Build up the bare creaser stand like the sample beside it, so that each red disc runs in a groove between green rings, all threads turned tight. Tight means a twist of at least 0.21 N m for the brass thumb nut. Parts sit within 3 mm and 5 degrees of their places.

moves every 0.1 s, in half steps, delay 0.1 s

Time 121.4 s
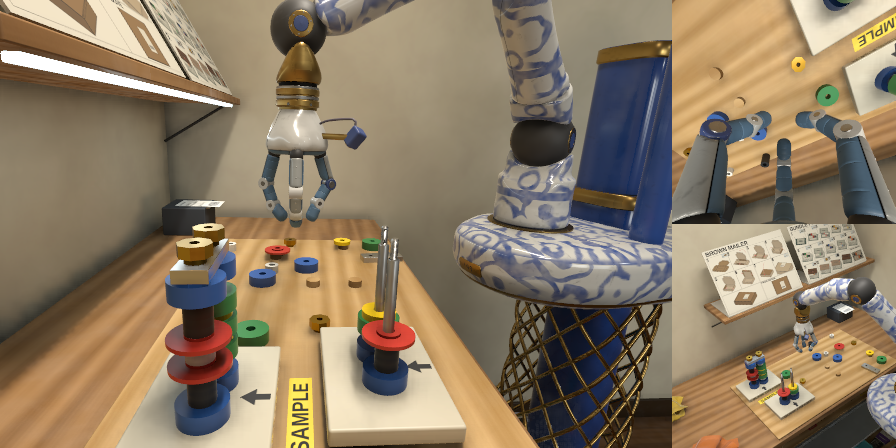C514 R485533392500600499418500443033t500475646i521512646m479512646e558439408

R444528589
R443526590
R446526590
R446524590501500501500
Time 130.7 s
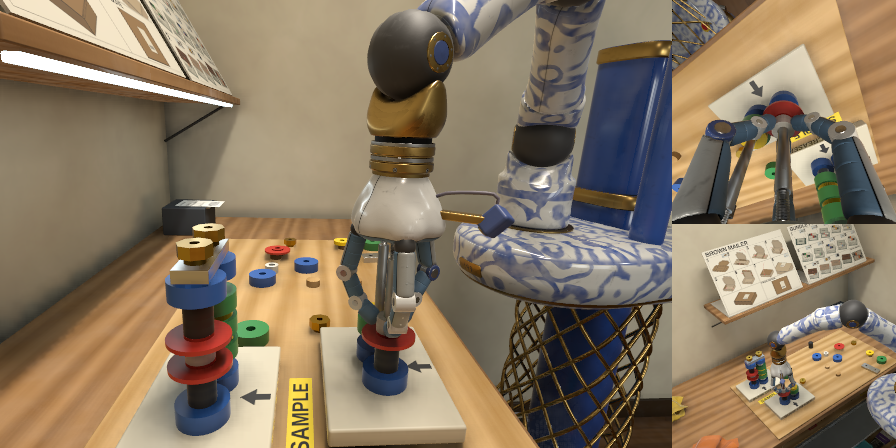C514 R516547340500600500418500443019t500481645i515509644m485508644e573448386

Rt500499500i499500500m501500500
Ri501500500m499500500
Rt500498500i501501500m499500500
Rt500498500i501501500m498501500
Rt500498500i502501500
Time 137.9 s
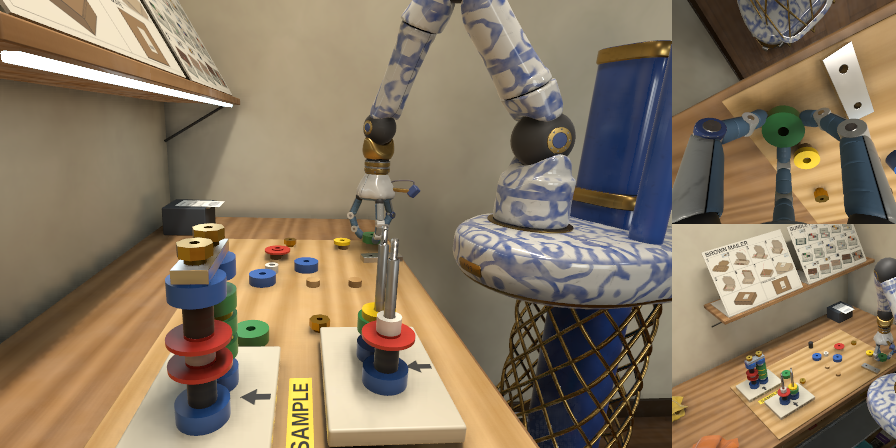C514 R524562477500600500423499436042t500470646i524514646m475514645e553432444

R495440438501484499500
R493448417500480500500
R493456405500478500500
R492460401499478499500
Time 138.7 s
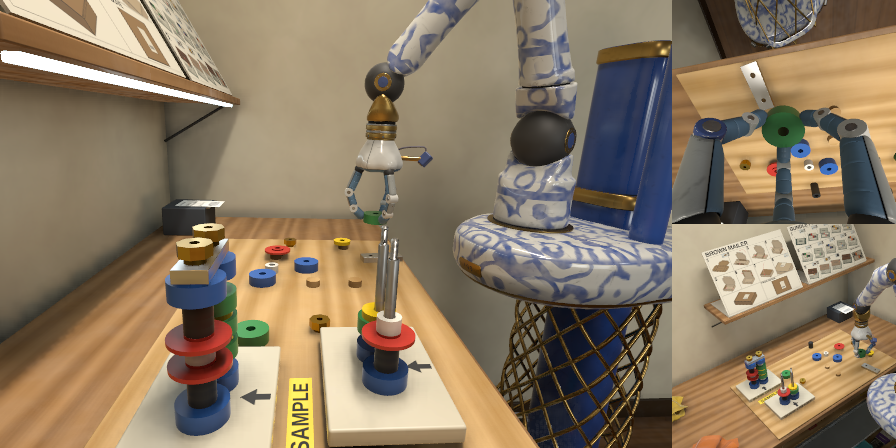C514 R521542441500600501445501417042t500470646i524514646m475514645e578422434

R493462400499478499500
R493460402499478499500
R492456404499478499500
R492454404497478500500
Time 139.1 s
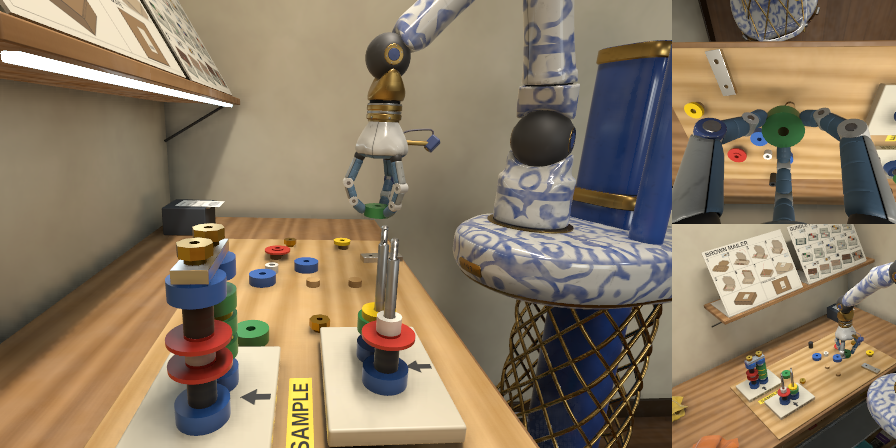C514 R520533420500600501459501409041t500470646i524514646m475514645e583421433

R493456405497478500500
R492458404500478500500
R492462401500478500500
R492466398497476500500e495512458
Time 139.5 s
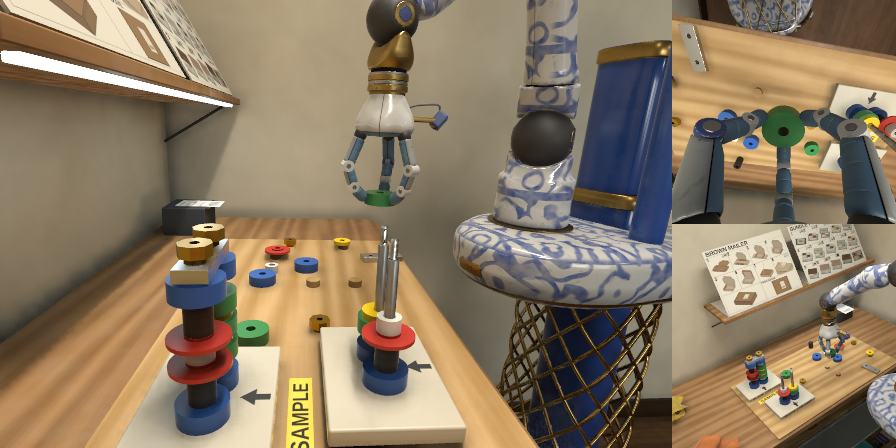C514 R519524399500600501475501403041t500470646i524514646m475514645e583421429

R493470400497478500500
R492474395500478500500
R492480395500478500500
R492486395497478500500
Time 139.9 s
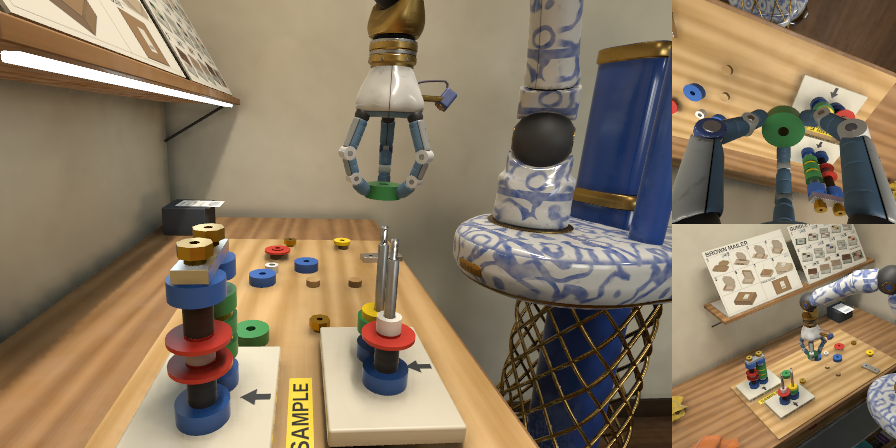C514 R517518377500600501491501400041t500470646i524514646m475514645e581424419

R493490400497478500500
R493496411499480501500
R493506434499486501500
R496512456
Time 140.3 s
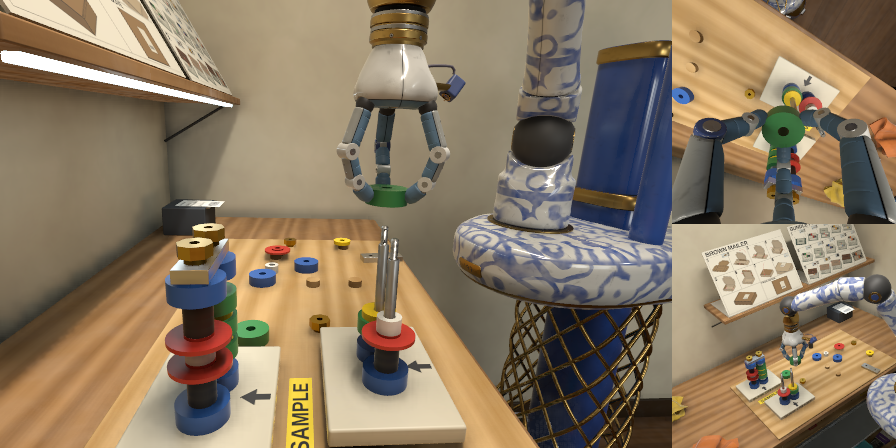C514 R516516357500600501506501400041t500470646i524514646m475514645e577430407

R499512479497498500500
R500508494
R500504503500500500500
hold
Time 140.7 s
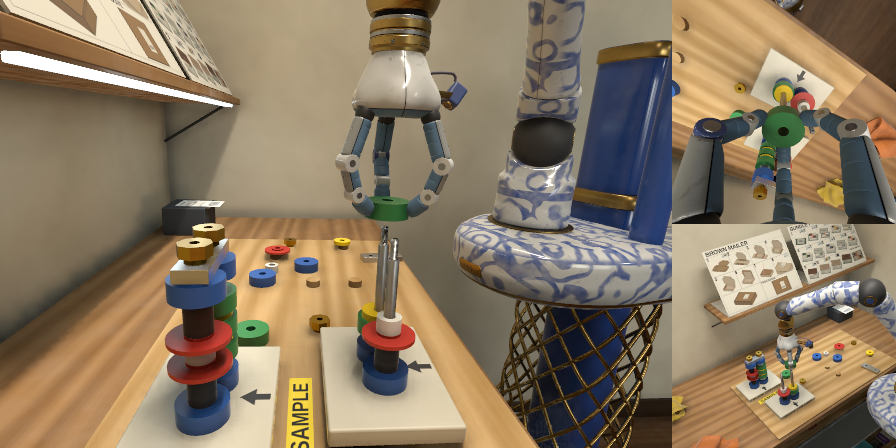C514 R516519353500600500508500400041t500470646i524514646m475514645e575433404

hold
hold
R500512500
R500528500
R500536500
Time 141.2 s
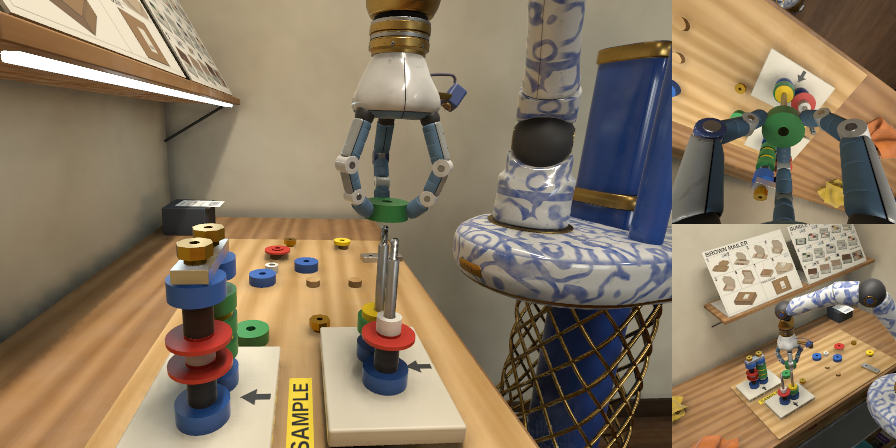C514 R516520353500600500508500400041t500470646i524514646m475514645e575433403

R501540501
R501548501
R500558500i482489492m518491493
R500572500e490520476
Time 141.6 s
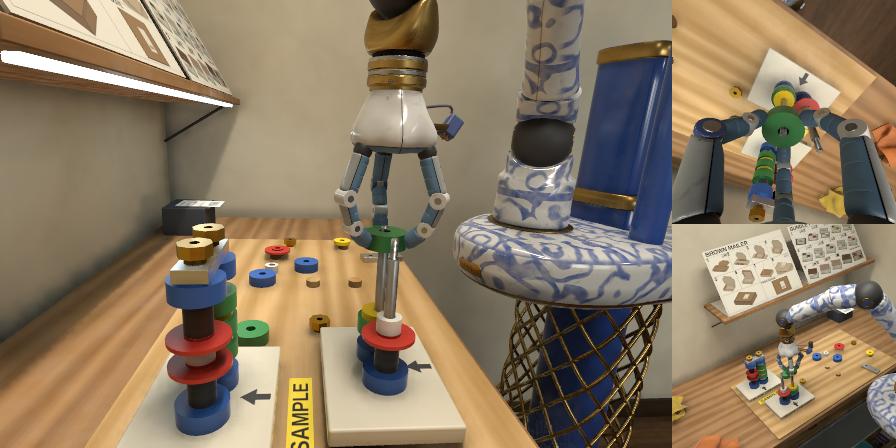C514 R516529353500600500508500400041t500470646i524514646m475514645e573435401

R499580501e489524472
R500564500
R501544501
R501520501
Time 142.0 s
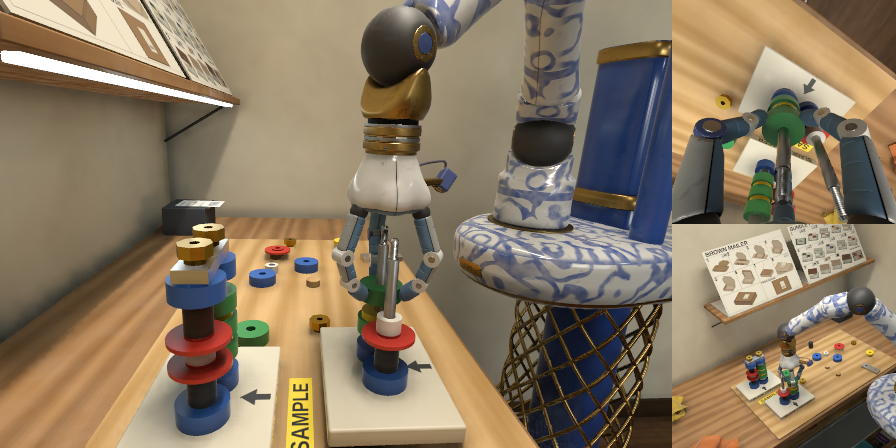C514 R515544353500600500508500400042t500470646i525514646m475514645e570440396

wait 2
Rt500511496i486491494m513492495
Rt500504499i495497499m505497499
Rt500499500i501500500m499500500
Rt500499500i501501500m499501500
Rt500498500i501501500m499501500
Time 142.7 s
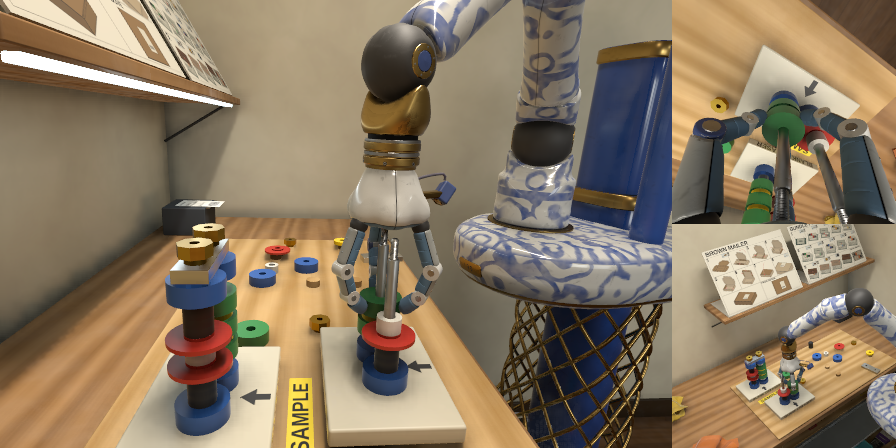C514 R516547353500600500508500400045t500469646i526515646m474515646e570441395

Rt500498500i502501500m499501500
Rt500498500m498501500
Rt500499500
Ri502501500
Rt500499500m499501500
Ri502501500m499501500
Rm498501500
Rt500499500
R500496500t500498500i502501500m498501500
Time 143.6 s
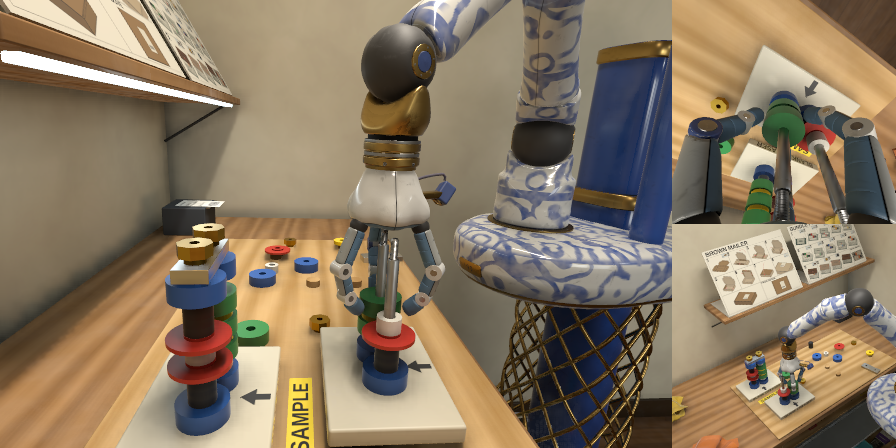C514 R516547353500600500508500400053t500466646i530517646m470517646e570441395

R500480500
R500460500t500502500i498499500m502499500
R500434500t500502500
R500416500t500507499i490495498m509495498
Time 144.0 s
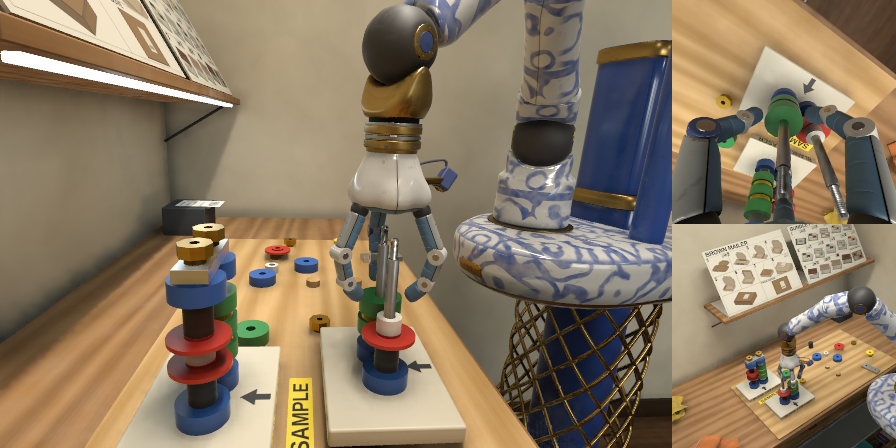C514 R516541353500600500508500400053t500465646i530517646m470517646e571439397

R500422506t500499500i500500501m500500501
R499438516t500506499i493496498m507496498
R496464544t500499501i503502501m498501501
R494488574
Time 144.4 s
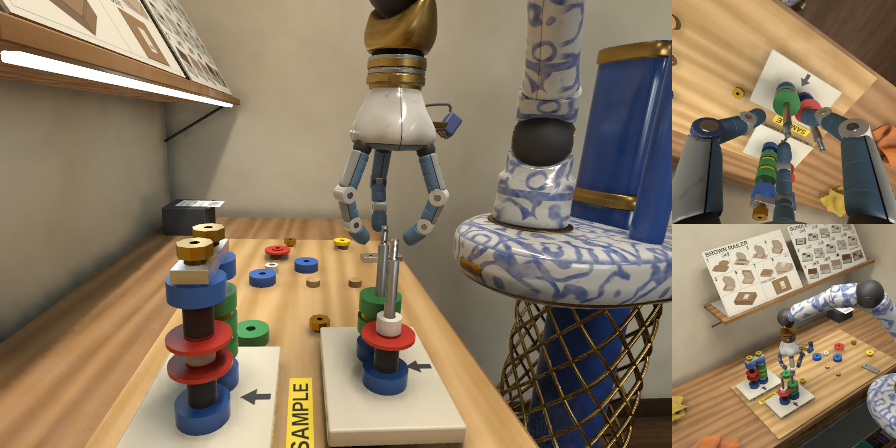C514 R515526355500600500508500400042t500470646i525514645m475514645e574434402

R493502595i504502501
R491506605
R490508609e511478545
R491510607
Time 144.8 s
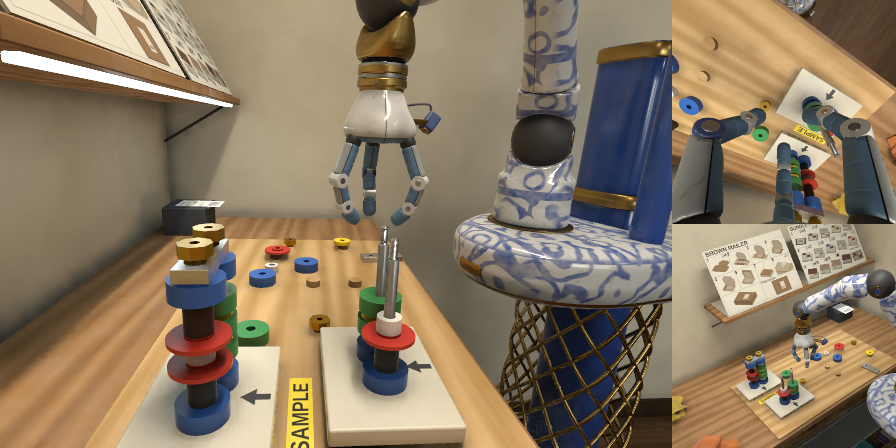C514 R513526376500600500508500400048t500468647i528516646m473516646e576428413

R493514606
R491518607
R491524605
R493528603
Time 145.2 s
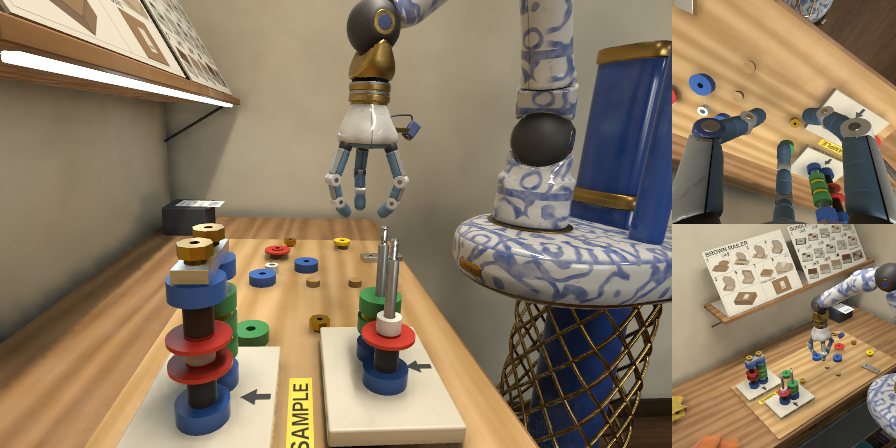C514 R511530398500600499508499400048t500468647i528516646m472516646e577425422

R493532606
R493532603
R493528603
R493524603
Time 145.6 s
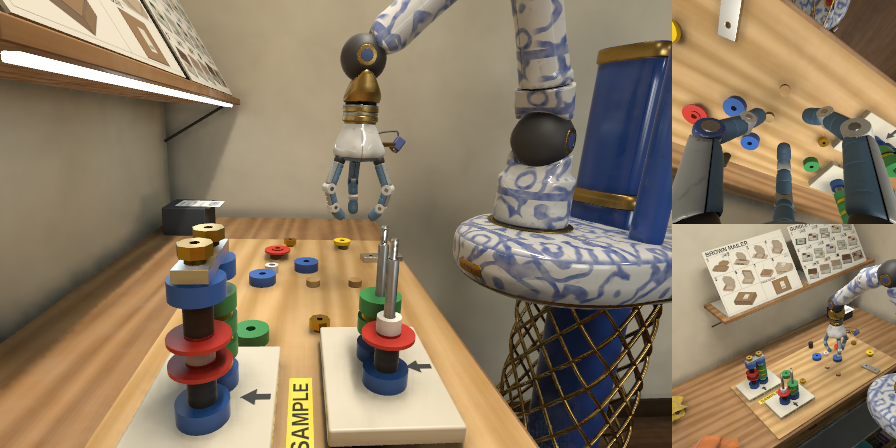C514 R510537421500600500508500400048t500468647i528516646m472516646e574424428

R491522607e477504517
R493520606e473508515
R493522603
R494524605
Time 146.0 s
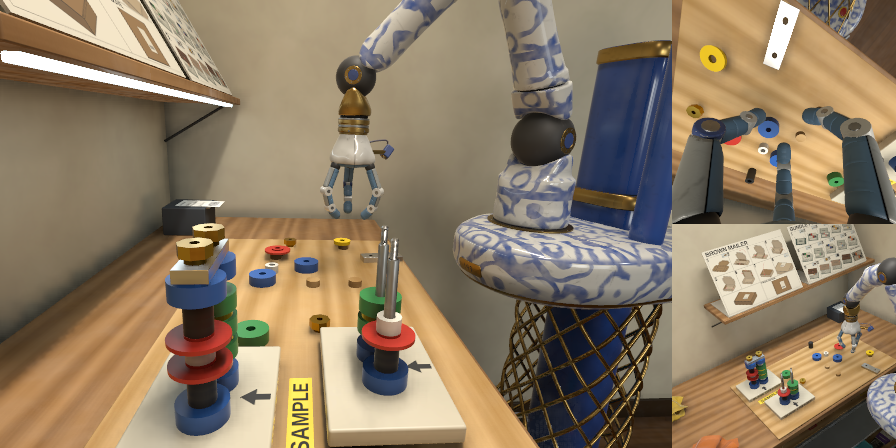C514 R508541443500600500508500400048t500468647i528516646m472516646e569425432

R493526606
R493530603
R493538595
R494544582
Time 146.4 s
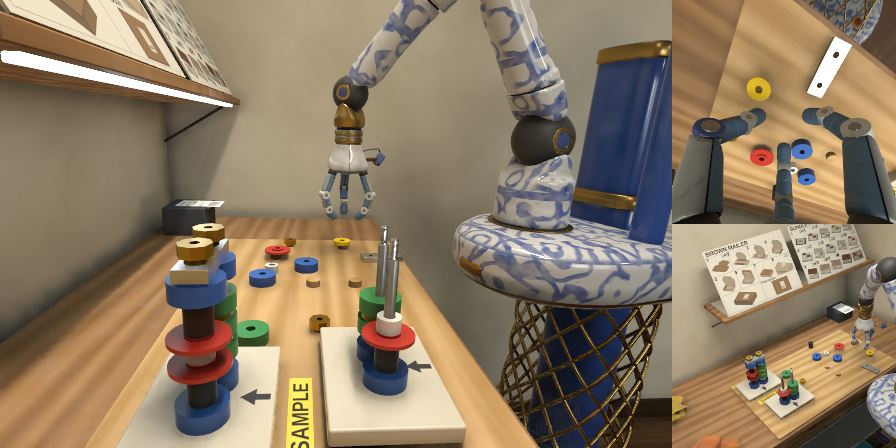C514 R506548465500600499508499400048t500468647i528516646m472516646e561428439

R496542555
R498538527
R500526508
R499514501
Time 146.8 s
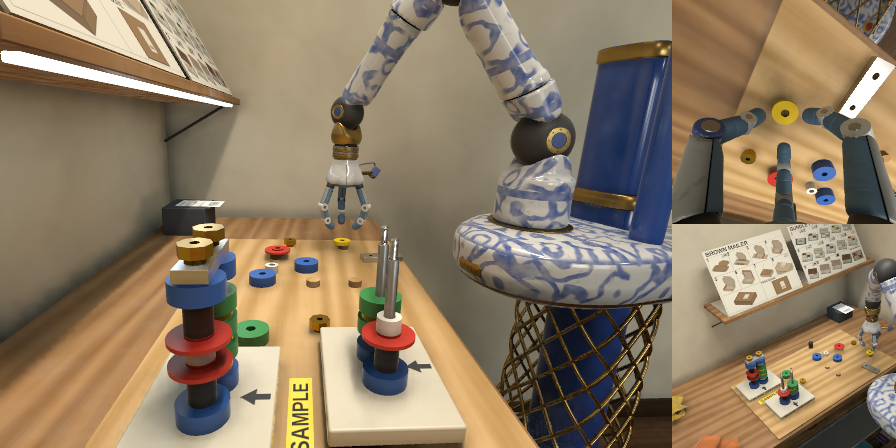C514 R505556475500600500508500400048t500468647i528516646m472516646e552433445

R500504500
hold
hold
hold
R501520499
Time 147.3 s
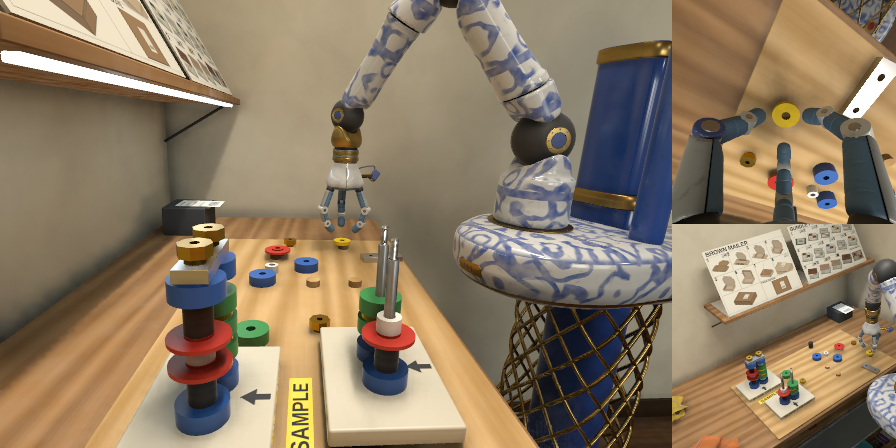C514 R505557476500600500508500400048t500468647i528516646m472516646e550434445

R501538496t500502500i498499500m502499500e473520498
R500544497t500503499i497498499m503498499
R500536497t500507498i492496498m508496498
R500522500t500501500i499500500m501500500
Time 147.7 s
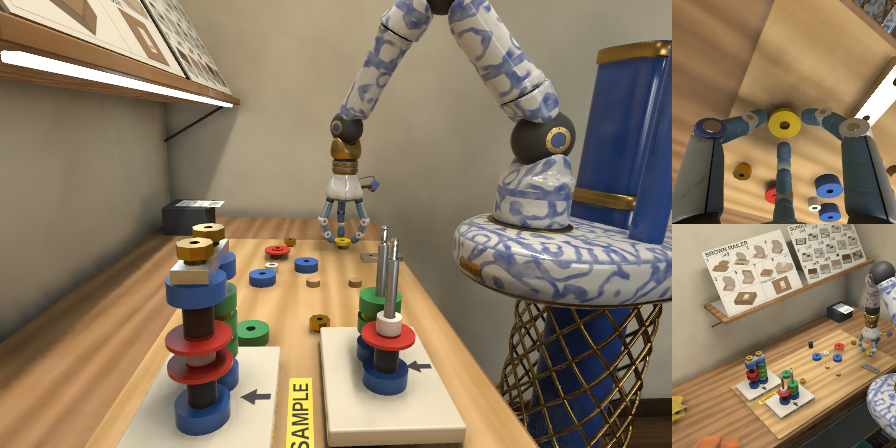C514 R506565475500600500508500400044t500470646i526515646m474515646e546437445

Rt500504499i496498499m504498499
Rt500497501i503501501m497502501
Rt500501501i500500501m500500501
Ri499499500m501499500
Rt500506499i493496498m507496498
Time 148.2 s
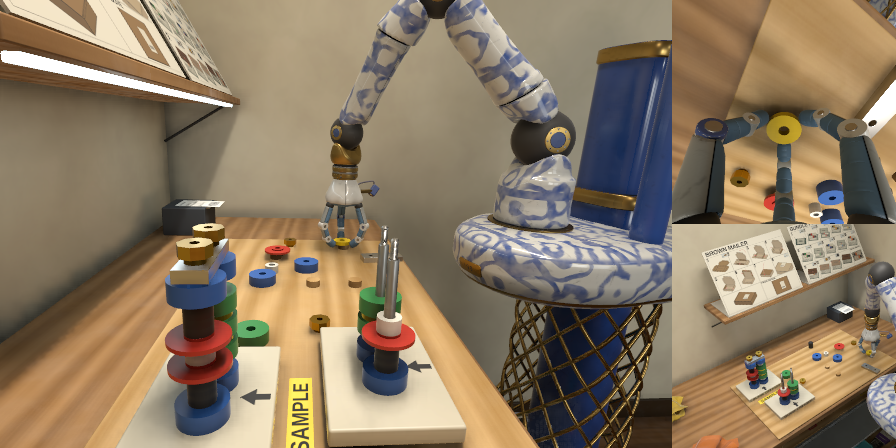C514 R505567475500600500508500400041t500471646i525514646m476514646e545439446

Rt500502500i499500500m501499500
hold
Rt500506498i494497498m505497498
Rt500510496i489493495m511493495
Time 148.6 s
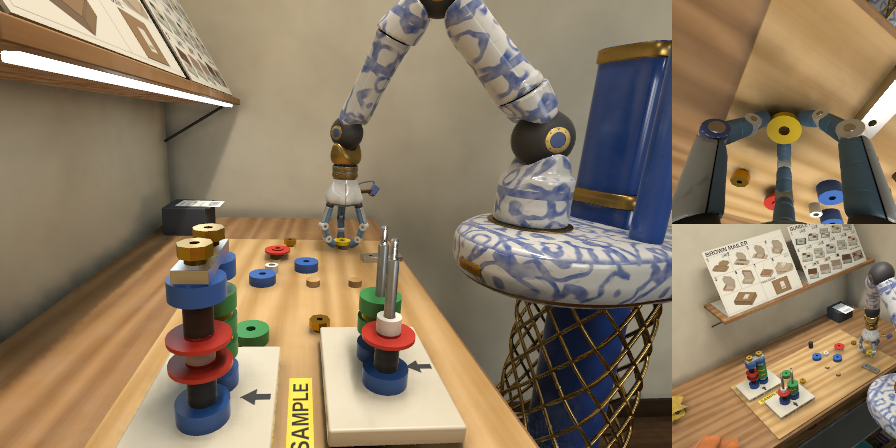C514 R505567475500600500508500400038t500473647i524514646m477513646e545439446

Rt500511495i487492494m513492494
Rt500510496
Rt500509497i488493495m512493495
hold
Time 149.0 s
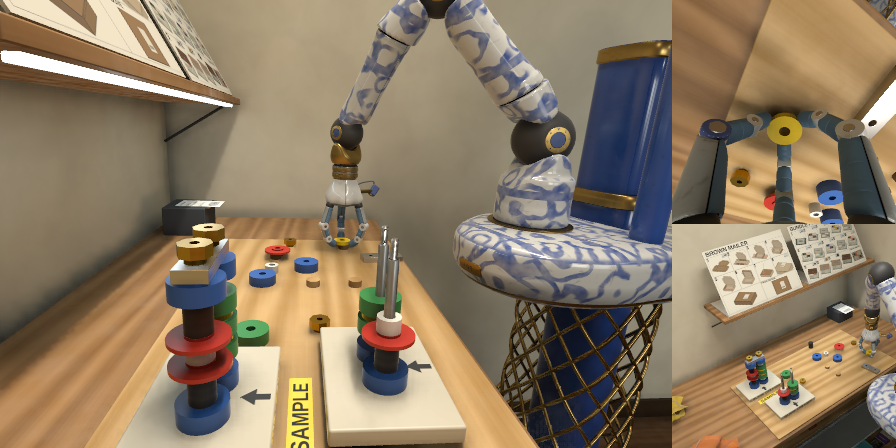C514 R505567475500600500508500400034t500475646i522513645m478513645e545439446

hold
R500480500
R500458497
R503442480
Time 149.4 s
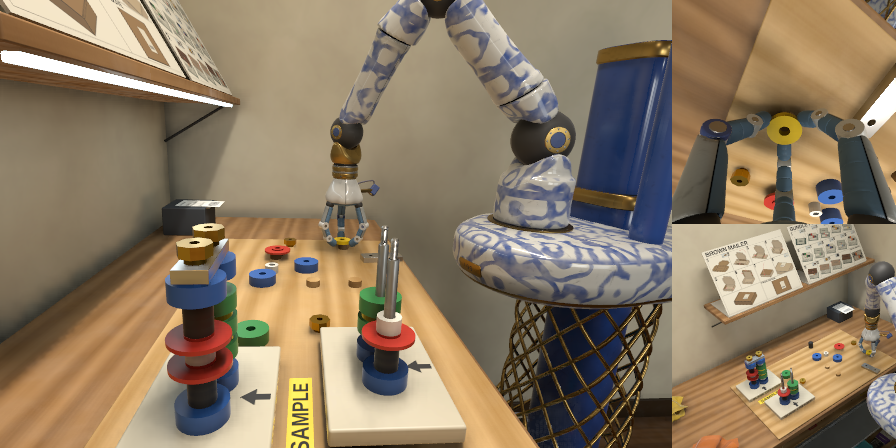C514 R505565475500600500508500400034t500475646i522513645m479513645e546438445

R504436456
R506438429
R507446408
R506454398
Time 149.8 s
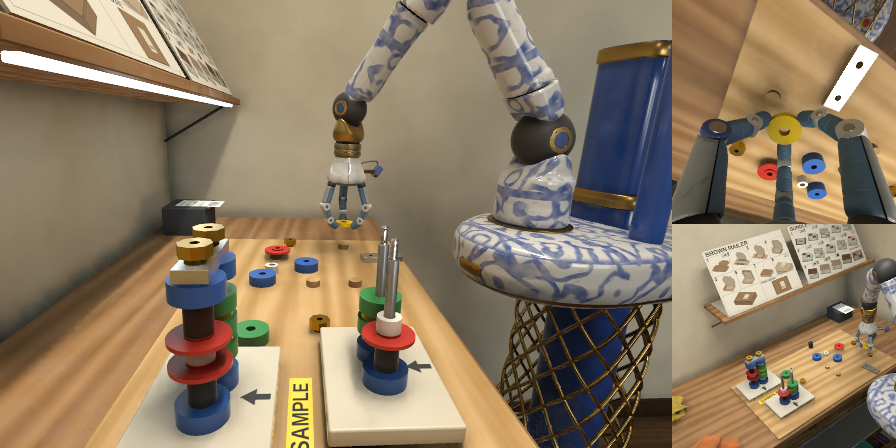C514 R506552466499600500508500400034t500475646i523513645m479513645e556430440

R506460395
R507462394
R507462394e543488472
R507462394e538490473
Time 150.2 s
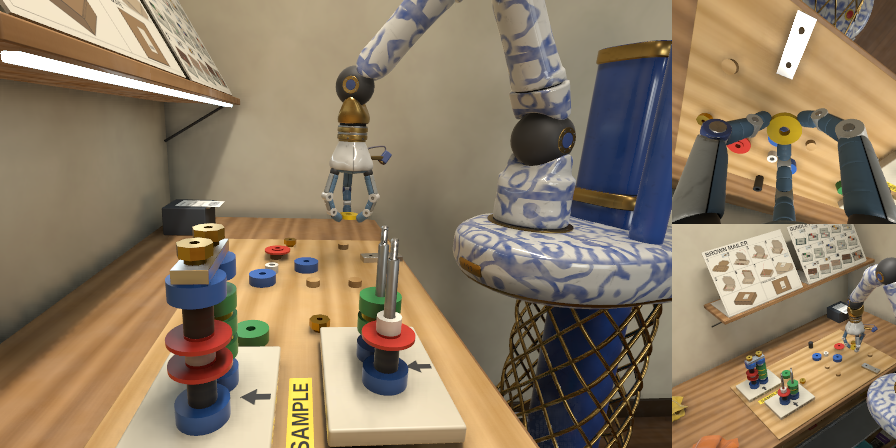C514 R508543444499600501508501400034t500475646i522513645m479513645e567425433

R507462394
R509460395
R509456398
R507452397
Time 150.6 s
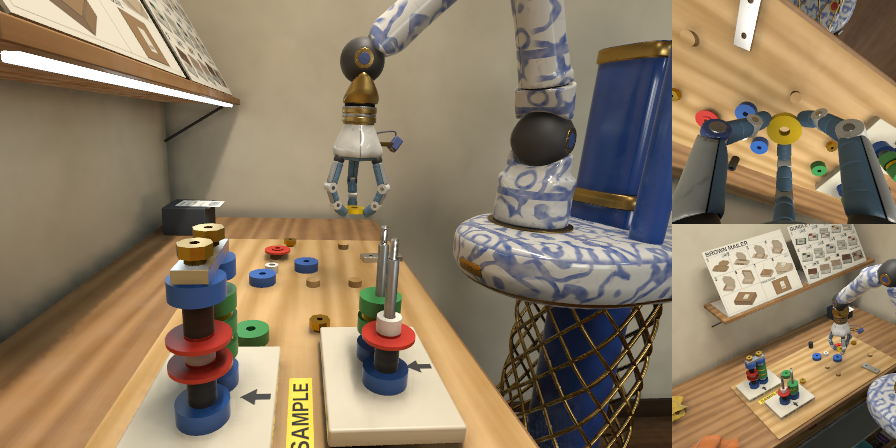C514 R510535422499600501508501400034t500475646i522513645m479513645e575423428

R507452400
R507456400
R507460397
R507464394
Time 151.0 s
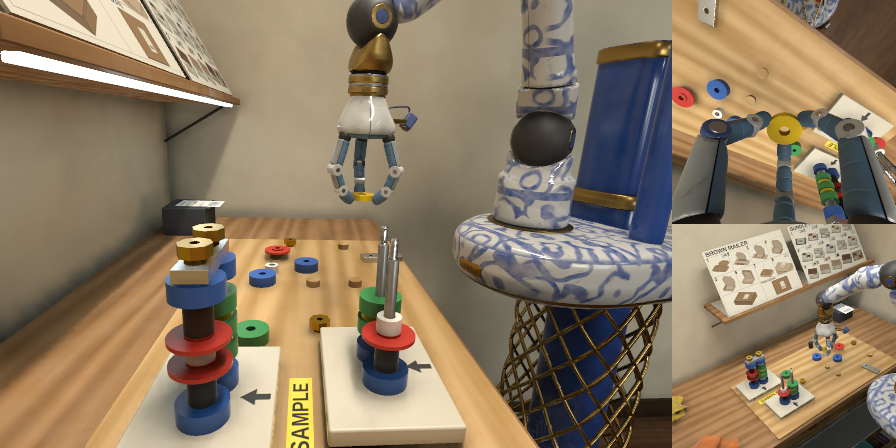C514 R512525400500600501508501400034t500475646i523513645m479513645e579423425

R508470391
R508478388e496520450
R508484391i487494495e495524446
R507488394e492526446
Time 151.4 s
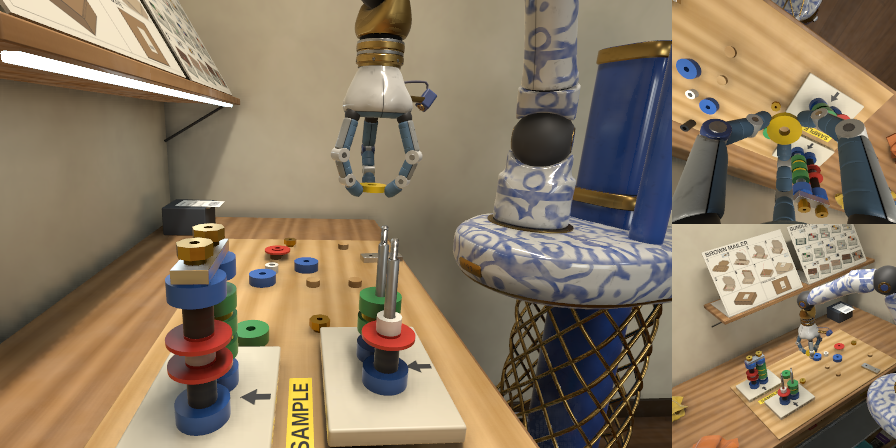C514 R513518377500600501508501400034t500475646i522513645m479513645e578426416

R507494402
R506506424
R504512448
R500512475
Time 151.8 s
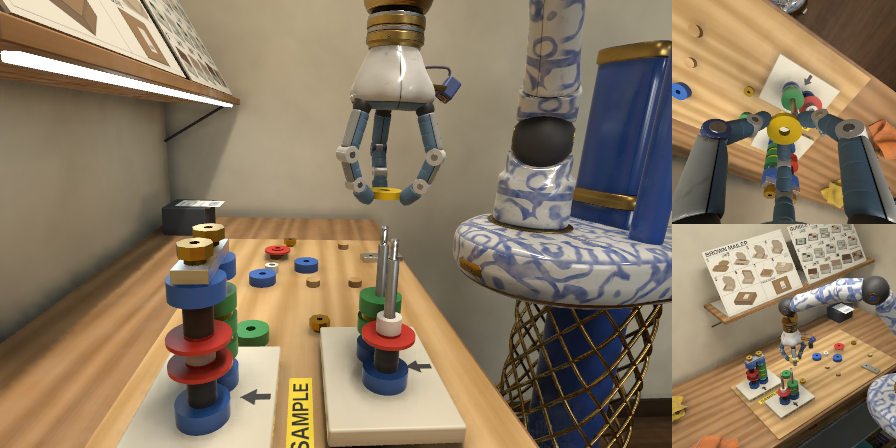C514 R515517356500600501508501400034t500475646i522513645m479513645e576432405

R499510493
hold
hold
hold
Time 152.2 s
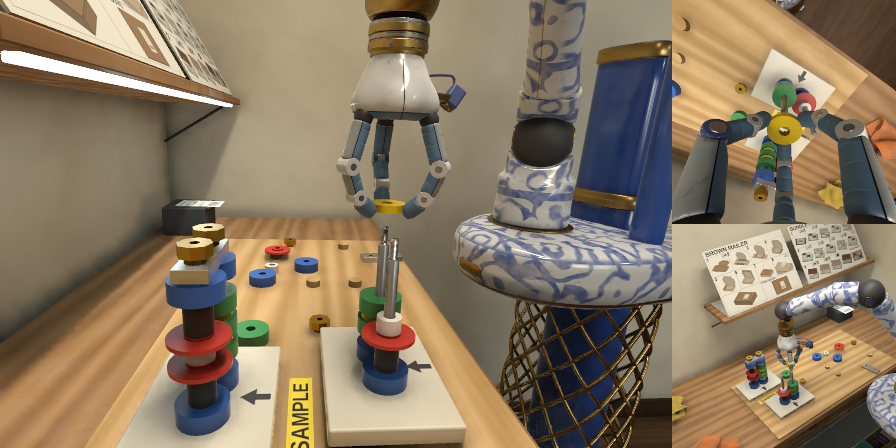C514 R515519353500600500508500400034t500475646i522513645m479513645e575434403

R501514501
R500528500
R500536500
R499538501
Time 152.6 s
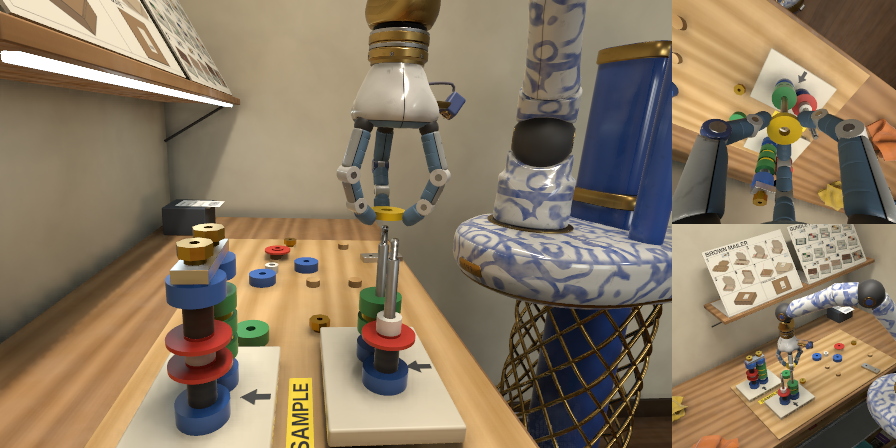C514 R515522353500600500508500400034t500475646i522513645m479513645e575434402

R500538503
R500542500
R500554500
R500562500
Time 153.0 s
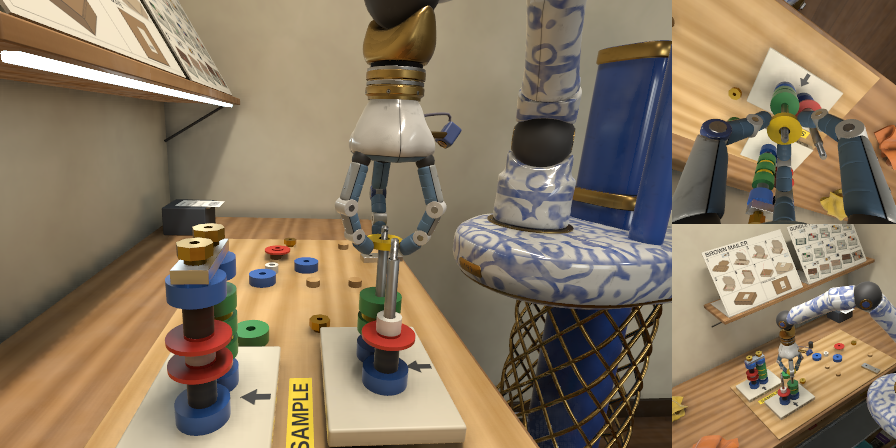C514 R515531353500600500508500400034t500475646i522513645m479513645e573436400

R501554501
R500538500
R501520501
hold
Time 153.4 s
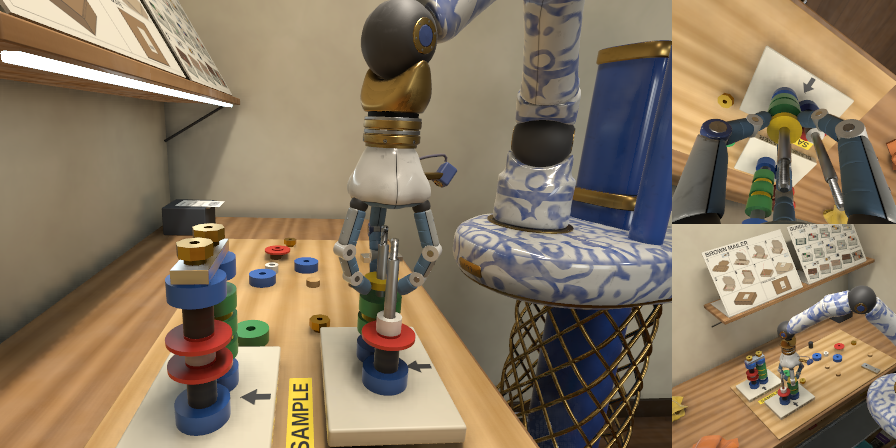C514 R515542353500600500508500400034t500475646i522513645m479513645e571439397

R500498500
hold
Rt500507498i490495497m509495497
Rt500502499i497498499m503498499
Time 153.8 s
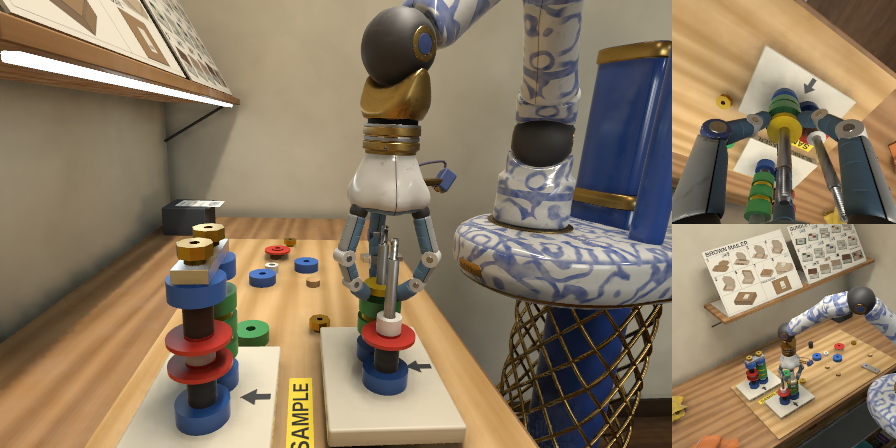C514 R515543353500600500508500400034t500475646i522513645m479513645e570440397

R500498500t500499500i501500500m499500500
Rt500499500i501501500m499501500
Rt500498500i501501500m499501500
Rt500498500i502501500m498501500
Rt500498500
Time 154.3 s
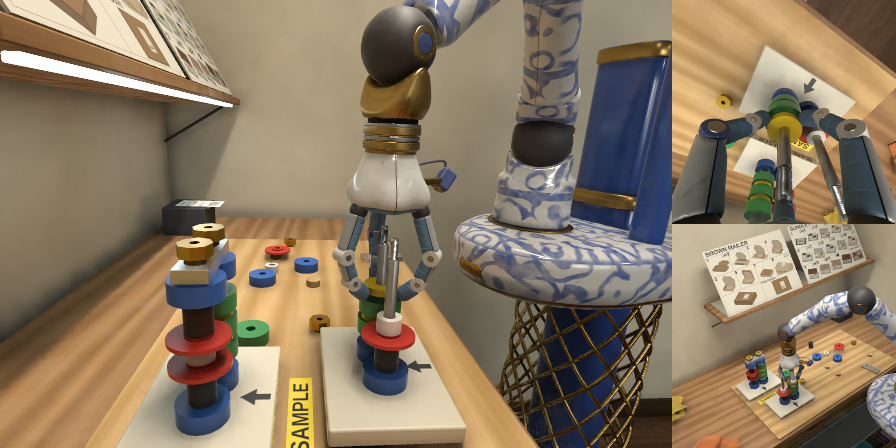C514 R515543353500600500508500400038t500473646i524514646m477514646e570439397

Rt500497500m498501500
Ri501501500m498501500
hold
Rt500499500i501501500
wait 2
R500482500t500494500i506503500m494503500
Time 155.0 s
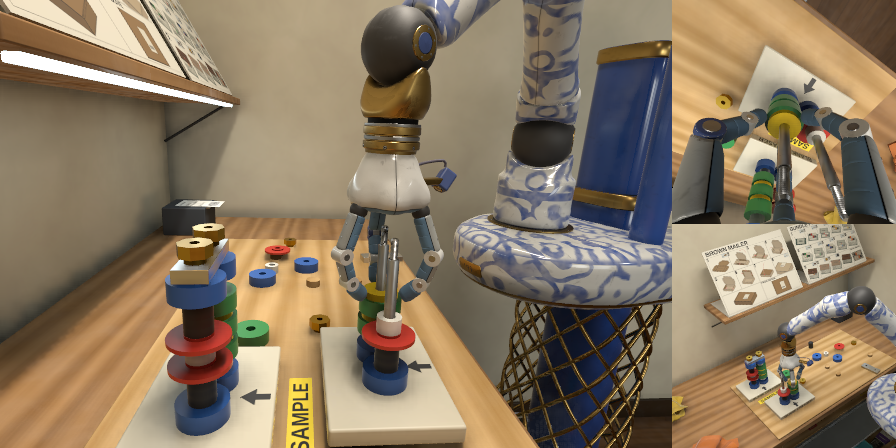C514 R515543353500600500508500400045t500469646i526516646m474515646e570439397

R500460500t500490500i508505500m491505500
R501434501t500492500e518480516
R499420504e520478520
R494422514e514478526
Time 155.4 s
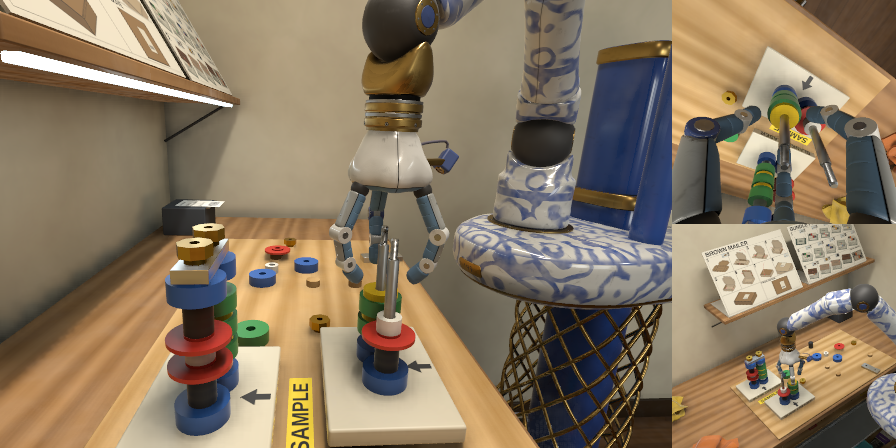C514 R515535353500600500508500400061t500461647i533519646m467519646e572437399

R484438532500504500500e507480530
R474458559500508500500e501480533
R464474580500512500500
R459494592501514499500
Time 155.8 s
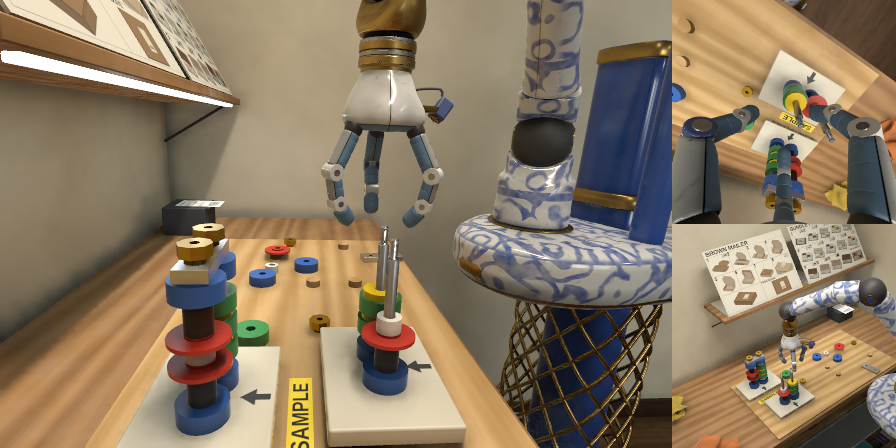C514 R512522360500600500505500400064t500460647i534520646m465520646e575432406

R459514595501514499500
R459530595500514500500
R460534593500514500500
R460534590500512500500
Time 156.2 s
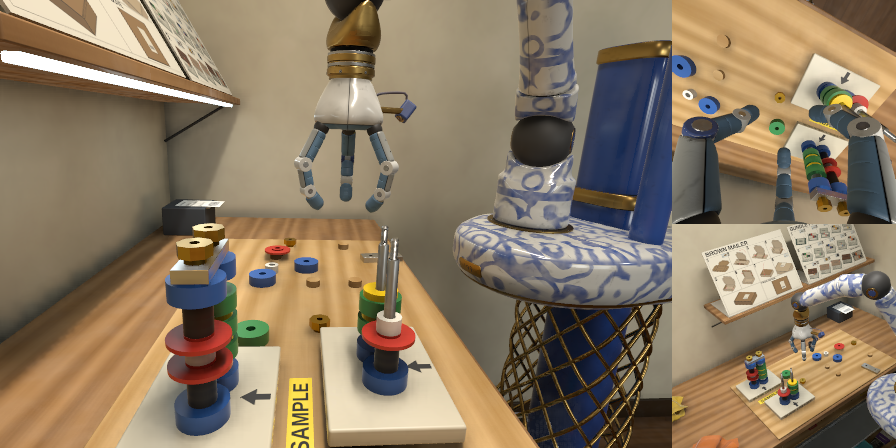C514 R503524380500600500495500400064t500460647i535520646m465520646e571430412

R459534592501512501500
R459532592501514501500
R460530593501514501500e467512510
R459528595500514500500e465514510
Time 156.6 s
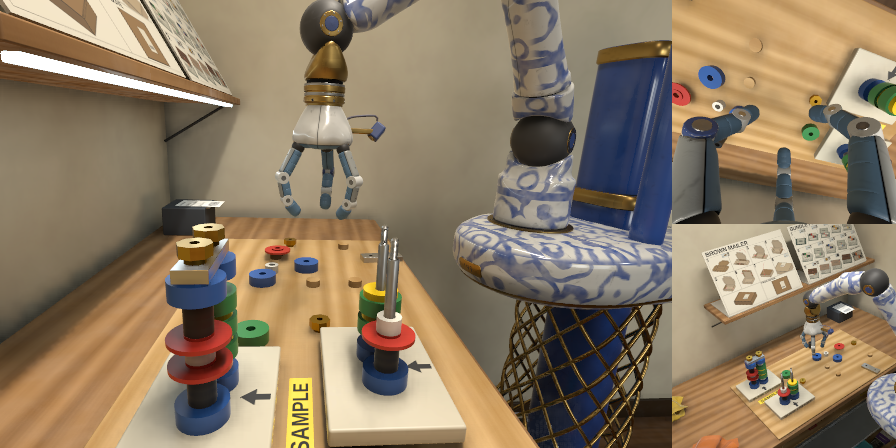C514 R495531399500600500485500401064t500460647i535520646m465520646e565431416

R459526595500512500500
R459524595501512501500
R459526595501514501500
R459526595501514501500
